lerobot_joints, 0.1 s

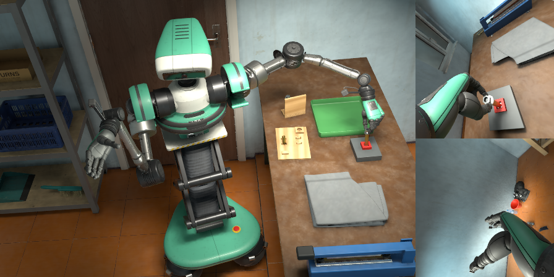R joints 63 2 16 126 -11 -96 101, 513 -366 565, 96 23 17, 28 -88 -39, 96, tips 15 -12 123, 21 106 124, 4 106 125, -13 107 122, -28 104 102. L joints 82 114 -92 71 130 -54 -54, 263 730 135, -1 -1 -100, -100 -4 1, 6, tips 15 -32 124, 16 -61 125, 7 -45 63, -10 -42 57, -22 -41 51. Torso joints 270. Base. Camera 1652 -223 1574, -74 13 -67, 25 96 -10
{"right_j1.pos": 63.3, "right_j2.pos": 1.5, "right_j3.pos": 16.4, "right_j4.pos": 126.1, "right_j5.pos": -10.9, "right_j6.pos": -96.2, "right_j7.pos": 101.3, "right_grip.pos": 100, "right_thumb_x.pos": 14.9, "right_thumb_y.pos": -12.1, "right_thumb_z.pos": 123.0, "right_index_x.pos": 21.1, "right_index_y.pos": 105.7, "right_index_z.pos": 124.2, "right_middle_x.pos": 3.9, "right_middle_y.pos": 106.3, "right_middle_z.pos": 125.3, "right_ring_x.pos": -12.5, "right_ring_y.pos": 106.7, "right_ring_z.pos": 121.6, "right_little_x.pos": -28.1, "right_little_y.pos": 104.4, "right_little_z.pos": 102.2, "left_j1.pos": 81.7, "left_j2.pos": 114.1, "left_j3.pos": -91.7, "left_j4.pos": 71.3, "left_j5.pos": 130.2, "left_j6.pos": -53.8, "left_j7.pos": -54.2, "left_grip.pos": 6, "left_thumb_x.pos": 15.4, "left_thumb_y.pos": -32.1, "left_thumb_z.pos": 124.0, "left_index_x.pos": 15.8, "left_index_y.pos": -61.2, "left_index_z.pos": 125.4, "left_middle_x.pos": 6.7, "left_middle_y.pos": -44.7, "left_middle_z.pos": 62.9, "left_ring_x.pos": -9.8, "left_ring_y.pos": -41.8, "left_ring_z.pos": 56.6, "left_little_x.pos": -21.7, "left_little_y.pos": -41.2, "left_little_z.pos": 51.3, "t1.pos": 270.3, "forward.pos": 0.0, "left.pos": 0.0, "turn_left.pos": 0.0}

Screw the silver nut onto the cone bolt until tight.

{"right_j1.pos": 63.4, "right_j2.pos": 1.5, "right_j3.pos": 16.2, "right_j4.pos": 126.1, "right_j5.pos": -11.1, "right_j6.pos": -96.2, "right_j7.pos": 101.4, "right_grip.pos": 100, "right_thumb_x.pos": 14.9, "right_thumb_y.pos": -12.0, "right_thumb_z.pos": 123.1, "right_index_x.pos": 21.1, "right_index_y.pos": 105.6, "right_index_z.pos": 124.3, "right_middle_x.pos": 3.9, "right_middle_y.pos": 106.3, "right_middle_z.pos": 125.3, "right_ring_x.pos": -12.6, "right_ring_y.pos": 106.7, "right_ring_z.pos": 121.6, "right_little_x.pos": -28.1, "right_little_y.pos": 104.3, "right_little_z.pos": 102.2, "left_j1.pos": 87.8, "left_j2.pos": 103.0, "left_j3.pos": -94.9, "left_j4.pos": 51.3, "left_j5.pos": 136.1, "left_j6.pos": -75.3, "left_j7.pos": -85.1, "left_grip.pos": 0, "left_thumb_x.pos": 16.4, "left_thumb_y.pos": -43.0, "left_thumb_z.pos": 120.5, "left_index_x.pos": 17.4, "left_index_y.pos": -50.7, "left_index_z.pos": 121.6, "left_middle_x.pos": 6.6, "left_middle_y.pos": -44.6, "left_middle_z.pos": 63.0, "left_ring_x.pos": -10.7, "left_ring_y.pos": -42.5, "left_ring_z.pos": 55.8, "left_little_x.pos": -21.3, "left_little_y.pos": -41.1, "left_little_z.pos": 51.4, "t1.pos": 270.2, "forward.pos": 0.1, "left.pos": -0.1, "turn_left.pos": 0.0}
